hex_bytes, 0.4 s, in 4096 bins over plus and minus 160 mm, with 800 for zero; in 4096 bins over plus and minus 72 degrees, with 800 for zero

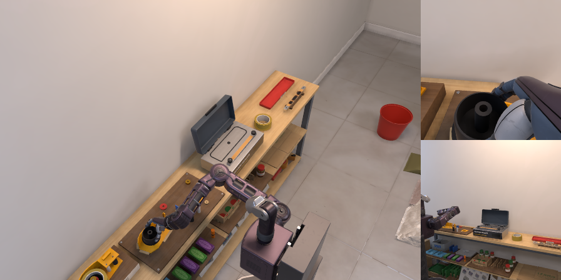R -312 1498 872, -46 83 -33, -58 0 82, 68, tips 12 0 105, 20 81 105, 5 80 105, -8 35 47, -19 35 43. Base. Camera 2390, -2 72 70, 100 3 0

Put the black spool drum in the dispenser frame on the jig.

7CF7F183C80080080056D800800800800800800800800800800800800800800800800800800
